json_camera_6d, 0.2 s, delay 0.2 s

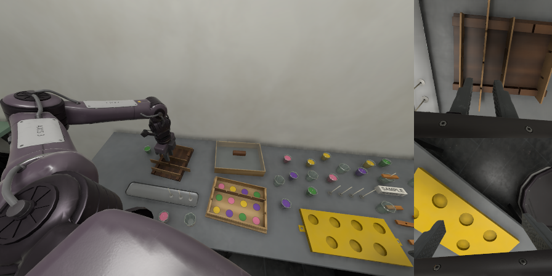R 564 368 412, 0 69 72, -80 43 -41, 110. L -190 90 749, 0 69 72, 27 -70 66, 28. Base. Head 32 46. Camera 1569, 0 -69 -73
{"right": {"position": [0.564, 0.368, 0.412], "rotation": [0.594, 0.580, -0.557, -0.804, 0.433, -0.407], "gripper": 0.110}, "left": {"position": [-0.190, 0.090, 0.749], "rotation": [-0.962, -0.196, 0.189, 0.272, -0.696, 0.665], "gripper": 0.028}, "base": [0.000, 0.000, 0.000], "head": [0.566, 0.809]}

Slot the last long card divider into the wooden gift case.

{"right": {"position": [0.564, 0.368, 0.412], "rotation": [0.594, 0.581, -0.557, -0.804, 0.432, -0.407], "gripper": 0.110}, "left": {"position": [-0.203, 0.130, 0.795], "rotation": [-0.963, -0.197, 0.186, 0.271, -0.700, 0.660], "gripper": 0.028}, "base": [0.000, 0.000, 0.000], "head": [0.566, 0.809]}
